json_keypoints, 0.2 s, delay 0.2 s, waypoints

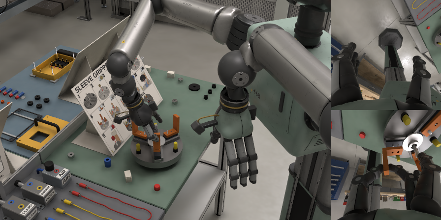R 341 -321 167, -39 10 -91, -25 -97 0, 6, tips 0 -12 144, 23 78 145, 0 11 146, -23 77 145. L 311 129 439, 0 0 -100, 0 -100 0, 126, tips 0 76 145, 23 -74 147, 0 -74 147, -23 -74 147. Base. Camera 694 789 1119, -27 -76 -59, -94 34 -1
{"right": {"points": [388.7, -333.1, 277.0, 344.5, -308.9, 167.4, 338.2, -333.6, 167.4], "thumb": [0.0, -12.2, 143.9], "index": [23.0, 77.7, 145.0], "middle": [0.0, 11.0, 145.8], "ring": [-23.0, 77.4, 145.2]}, "left": {"points": [311.1, 129.0, 559.3, 310.9, 55.9, 439.3, 310.8, 202.0, 439.3], "thumb": [0.0, 75.7, 144.9], "index": [23.0, -74.1, 146.5], "middle": [0.0, -74.1, 146.5], "ring": [-23.0, -74.1, 146.5]}, "base": [0.0, 0.0, 0.000]}

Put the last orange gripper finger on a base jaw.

{"right": {"points": [387.4, -331.1, 267.9, 341.7, -314.0, 157.8, 336.6, -333.3, 158.7], "thumb": [0.0, 5.0, 135.3], "index": [23.0, 77.4, 145.1], "middle": [0.0, -18.0, 129.0], "ring": [-23.0, 78.0, 144.8]}, "left": {"points": [311.4, 129.5, 559.2, 311.3, 56.4, 439.3, 311.2, 202.5, 439.1]}}
